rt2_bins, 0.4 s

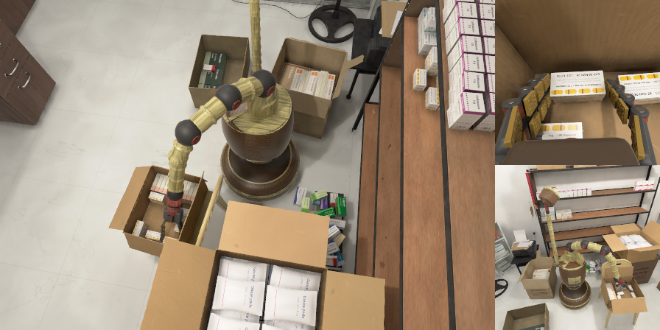R -350 -693 482, -6 -69 -72, -100 9 0, 81. Base. Camera 212 -1007 2323, -12 39 -91, 98 18 -5

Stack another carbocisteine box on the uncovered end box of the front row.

0 128 128 143 128 128 128 108 128 128 128
